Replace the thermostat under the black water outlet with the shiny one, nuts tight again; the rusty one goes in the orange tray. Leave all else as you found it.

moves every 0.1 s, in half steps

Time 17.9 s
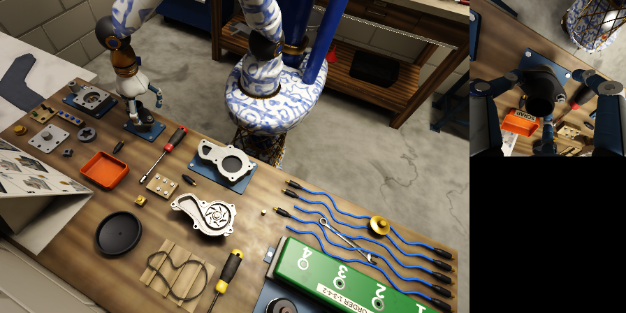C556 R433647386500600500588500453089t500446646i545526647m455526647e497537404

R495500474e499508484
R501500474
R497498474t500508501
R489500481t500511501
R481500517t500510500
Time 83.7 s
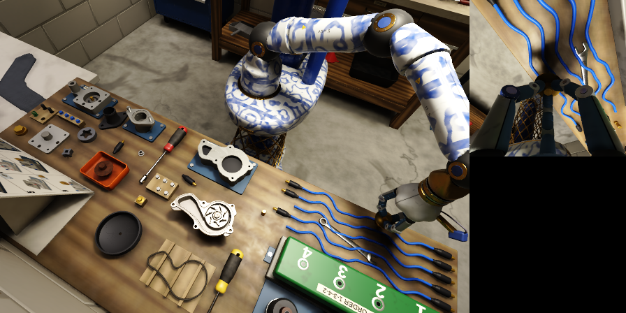C556 R607645304500600500400500495014t500486647i513508647m486508646e588572382

R459412518t500512494i484491491m514492492
R439424529t500513493i483490490m515491491
R424440537e480438543
R412456540
R408472542t500512494
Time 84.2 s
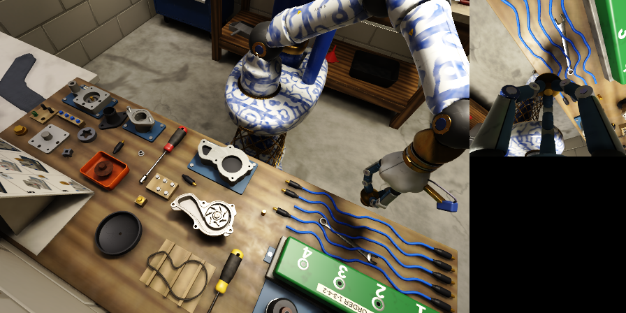C556 R591629312501600499400501495013t500487646i513508647m487508646e581555392

R406482544
R402492546
R402498546e467460533
R402500546e467466529
R402500544
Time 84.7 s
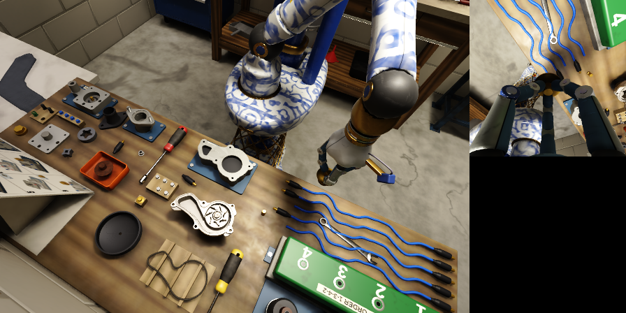C556 R562627325501600499400501495013t500487646i513508647m487508646e571543402

R402500544
R404500544
R404500546
R402500546
R402500544e455478518
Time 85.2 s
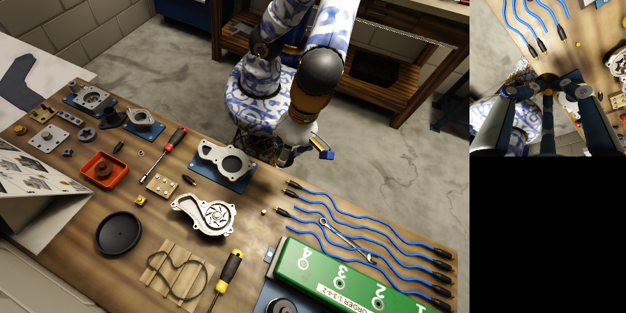C556 R539627336501600499400501495013t500487646i513508647m487508646e557533409

R402500544e457482516
R404498544
R404498544
R402500544
R402500544
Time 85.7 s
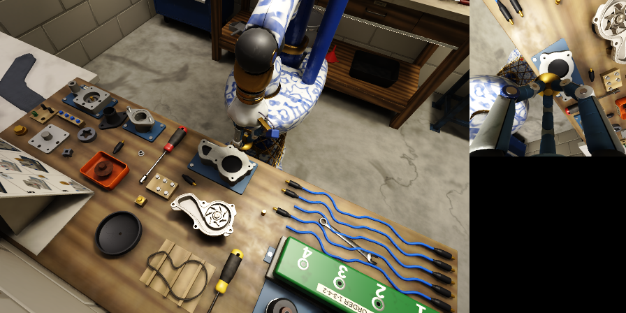C556 R510627348501600499400501495013t500487646i513508647m487508646e543529414

R402500544502498502500
R402500544
R402498544
R404498544
R402498544
